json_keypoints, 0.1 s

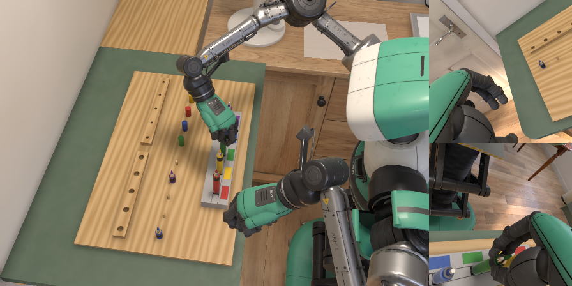R 485 -77 116, 0 -1 -100, -81 59 -1, 6, tips 11 36 124, 24 56 125, 6 59 125, -10 42 56, -22 42 51. L 381 248 279, 0 -1 -100, -99 -15 1, 42, tips 15 -18 124, 23 -75 125, 6 -75 125, -10 -40 66, -21 -39 59. Base. Camera 387 698 1121, 9 -59 -80, -99 -15 0
{"right": {"points": [484.1, -76.0, 236.0, 495.2, -84.5, 116.1, 474.2, -69.1, 115.9], "thumb": [11.2, 36.3, 123.7], "index": [24.0, 55.6, 124.6], "middle": [5.8, 59.1, 125.3], "ring": [-10.4, 42.1, 56.1], "little": [-22.0, 41.7, 50.7]}, "left": {"points": [381.2, 249.7, 399.5, 350.1, 243.9, 279.7, 411.2, 252.9, 279.3], "thumb": [15.1, -18.1, 124.3], "index": [23.4, -74.8, 125.5], "middle": [6.3, -75.0, 125.2], "ring": [-10.3, -40.2, 66.3], "little": [-21.3, -39.5, 59.1]}, "base": [0.0, 0.0, 0.000]}

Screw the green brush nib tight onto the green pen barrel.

{"right": {"points": [483.2, -77.1, 235.8, 489.5, -85.5, 115.8, 478.9, -68.5, 115.8], "thumb": [18.6, 55.3, 116.9], "index": [21.8, 47.7, 121.6], "middle": [5.4, 48.7, 120.7], "ring": [-10.4, 43.1, 55.1], "little": [-21.6, 41.7, 50.5]}, "left": {"points": [381.2, 249.7, 399.5, 350.1, 243.9, 279.7, 411.3, 253.0, 279.3], "thumb": [15.2, -17.3, 123.9], "index": [23.4, -74.9, 125.4], "middle": [6.2, -75.0, 125.1], "ring": [-10.3, -40.3, 66.4], "little": [-21.0, -39.5, 59.1]}}
